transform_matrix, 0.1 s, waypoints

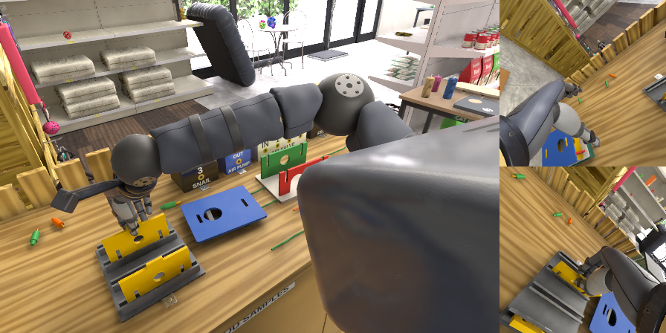R 573 94 86, 0 0 -100, 99 15 0, 1, tips 16 38 124, 22 54 126, 4 53 124, -13 50 122, -28 51 109. L 580 340 250, 0 0 -100, -100 0 0, 96, tips 15 12 123, 21 -106 124, 4 -106 125, -13 -107 122, -28 -104 102. Camera 91 129 501, 69 -46 -56, -57 -82 -3
right matrix: -0.150 0.989 -0.004 0.573 0.989 0.150 -0.001 0.094 0.000 -0.004 -1.000 0.086; gripper: 0.001; thumb: 0.016 0.038 0.124; index: 0.022 0.054 0.126; middle: 0.004 0.053 0.124; ring: -0.013 0.050 0.122; little: -0.028 0.051 0.109
left matrix: 0.000 -1.000 -0.001 0.580 -1.000 0.000 0.000 0.340 0.000 0.001 -1.000 0.250; gripper: 0.096; thumb: 0.015 0.012 0.123; index: 0.021 -0.106 0.124; middle: 0.004 -0.106 0.125; ring: -0.013 -0.107 0.122; little: -0.028 -0.104 0.102

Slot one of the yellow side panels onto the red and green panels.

right matrix: -0.141 0.990 0.000 0.573 0.990 0.141 0.002 0.087 0.002 0.000 -1.000 0.125; gripper: 0.000; thumb: 0.017 0.057 0.116; index: 0.020 0.041 0.121; middle: 0.004 0.049 0.123; ring: -0.012 0.046 0.120
left matrix: 0.000 -1.000 0.000 0.580 -1.000 0.000 0.000 0.339 0.000 0.000 -1.000 0.250
